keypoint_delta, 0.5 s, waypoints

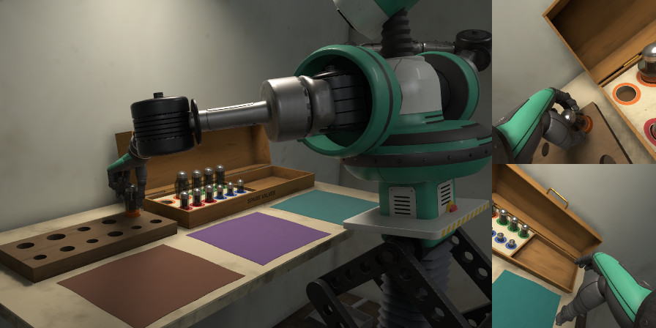R 215 170 1490, 0 100 0, -73 0 68, 96, tips 15 -12 123, 21 106 124, 4 106 125, -13 107 122, -28 104 102. L -283 353 1181, -1 100 0, 77 0 -64, 38, tips 15 -18 125, 24 -72 125, 6 -72 126, -10 -40 66, -22 -40 59. Base. Camera 1209, 0 21 98, 100 -2 0

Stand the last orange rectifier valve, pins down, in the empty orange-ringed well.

R500500500 L500500500486499511513500489t501484497i499508499m500509498r500500495l501499497 B500500500
